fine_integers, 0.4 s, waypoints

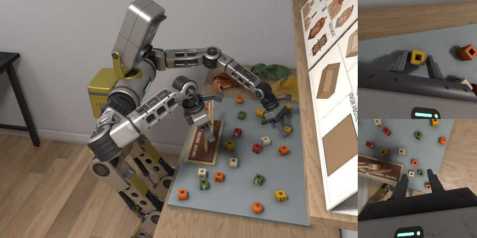R 409 -276 276, 34 16 -93, 42 -91 0, 47. L 706 105 34, 58 -27 -77, -41 -91 0, 47. Base. Camera 538 -1213 1027, -19 78 -59, 98 21 -4
40917,-27565,27581,-29346,-6468,-5712,4719,70556,10477,3387,27597,-5960,9973,4684,0,0,0

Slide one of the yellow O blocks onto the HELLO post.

40905,-27566,27586,-29344,-6418,-5811,4719,70556,10473,3440,27598,-5963,9998,684,-44,6,-3
